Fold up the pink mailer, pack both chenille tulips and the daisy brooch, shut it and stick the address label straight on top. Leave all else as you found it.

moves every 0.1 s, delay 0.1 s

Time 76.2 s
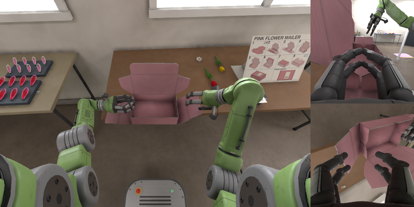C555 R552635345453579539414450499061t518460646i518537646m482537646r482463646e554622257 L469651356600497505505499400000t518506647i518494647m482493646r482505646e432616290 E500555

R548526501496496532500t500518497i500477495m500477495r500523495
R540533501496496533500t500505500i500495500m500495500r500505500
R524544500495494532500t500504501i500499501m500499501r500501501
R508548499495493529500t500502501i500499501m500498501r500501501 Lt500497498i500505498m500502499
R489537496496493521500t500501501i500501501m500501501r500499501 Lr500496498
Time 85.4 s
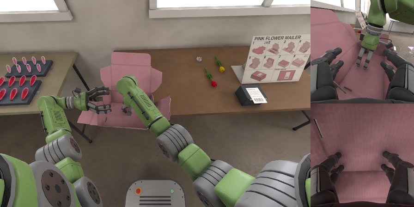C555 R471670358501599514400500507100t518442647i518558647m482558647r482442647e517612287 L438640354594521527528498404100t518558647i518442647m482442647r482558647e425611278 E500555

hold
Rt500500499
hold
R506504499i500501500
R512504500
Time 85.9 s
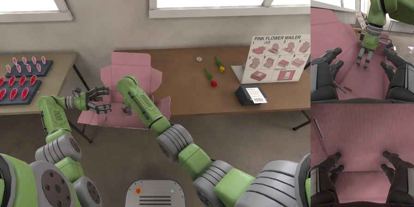C555 R471670358500599514400499507100t518442646i518558647m482558647r482442647e517612287 L438641355594521527528498404100t518558647i518442647m482442647r482558647e425611278 E500555

R521504502500499499500
R528504503i500498500
R533504503500498500500t500498501
R535504503500498500500i500496501
R535504504500498500500t500497501i500496501
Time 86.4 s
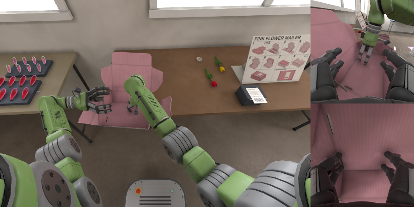C555 R480671359500599514400500506100t518444646i518560646m482558647r482442647e522614286 L438641355594520527528498404100t518558647i518442647m482442647r482558647e425611278 E500555

R535504504500498500500t500495500i500499500
R536504504500498500500i500499500
R536504503500498500500t500495500
R535504503500498500500
R533504503500498500500i500498501
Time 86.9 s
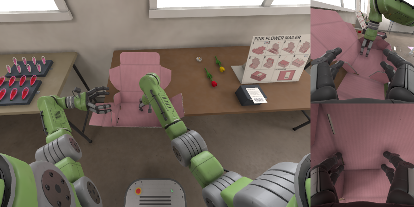C555 R496670362500599514400500502100t518443647i518559646m482558647r482442647e530617284 L438641355594520527528498404100t518558647i518442647m482442647r482558647e425611278 E500555

R529504502500498500500t500496499
R525505502500498500500
R518506501
R510508500t500495499
R506509499
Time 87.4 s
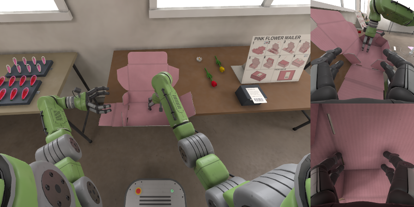C555 R508670364500599514400500499100t518443647i518559647m482558647r482442647e535618283 L438641355594521527528498404100t518558647i518442647m482442647r482558647e425611278 E500555

hold
hold
R499502498t500494499i500497500
R492496499
R484494506500499500500
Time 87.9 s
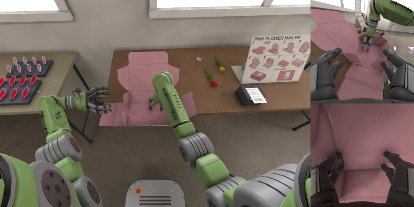C555 R509671364500599514400500499100t519443647i518559646m482558647r482442647e535618284 L438641355594520527528498404100t518558647i518442647m482442647r482558647e425611278 E500555

R480493513t500501500
R484496514501499500500t500504501i500501500
R493498514
R499499513
R501498513i500501500
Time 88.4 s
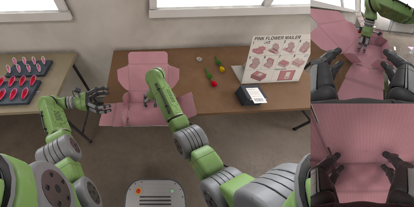C555 R501669369500599514400500498100t518441646i518557647m482558647r482442647e531614289 L438641354594520527528498404100t518558647i518442647m482442647r482558647e425611277 E500555

R502499508
R501499501
R501500487
R501499477
R501502476
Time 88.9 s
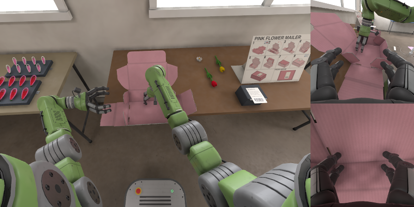C555 R500669371500599514400500498100t518442647i518557647m482558647r482442647e530613291 L438641354594521527528498404100t518558647i518442647m482442647r482558647e425611277 E500555

R501505481
R501510489
R501512496
R501509499
hold
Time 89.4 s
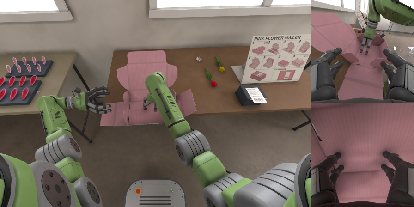C555 R500671364499599515400499498100t519441646i518557646m482558647r482442647e532617285 L438640355594521527528498404100t518558647i518442647m482442647r482558647e425611278 E500555

Rt500501500i500501501
hold
Ri500502501 L502500502500500499500t500497500i500501500m500502500r500498500
L511501511496503492500t500494500i500503500m500504500r500496500
Rt500501501 L521502521491507483500t500492500i500506500m500507500r500493500
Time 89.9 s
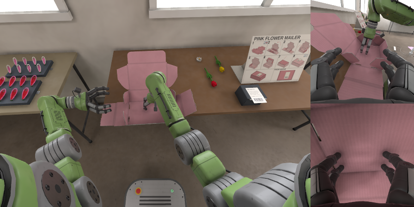C555 R500671365499599514400499498100t519441646i518557646m482558647r482442647e532617286 L438641355594520527528498404100t518558647i518442647m482443647r482558647e424611279 E500555

L531502525490508481500t500490500i500510500m500511500r500489500
Rt500501501 L538502524491506483500t500499500i500500499m500501500r500499500
L545503517494503490500t500494500i500513500m500514500r500486500
Rt499502501 L545505512t500505500i500501500m500502500r500498500
Ri500503501 L531511509499499500500t500499500i500505500m500503500r500497500
